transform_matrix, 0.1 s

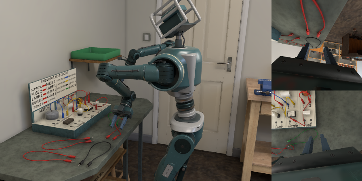R 460 -272 226, 42 6 -91, 15 -99 0, 25. L 328 143 70, 9 76 -64, -99 12 -1, 50. Base. Camera -239 1539 701, 30 -91 -27, -95 -32 1
right matrix: 0.895 0.151 0.420 0.460 0.137 -0.989 0.063 -0.272 0.425 0.001 -0.905 0.226; gripper: 0.025
left matrix: -0.071 -0.993 0.095 0.328 -0.640 0.119 0.759 0.143 -0.765 -0.007 -0.644 0.070; gripper: 0.050
base: 0.000 0.000 0.000

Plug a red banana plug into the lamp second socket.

left matrix: -0.077 -0.992 0.102 0.329 -0.640 0.127 0.758 0.153 -0.765 -0.007 -0.644 0.056; gripper: 0.022
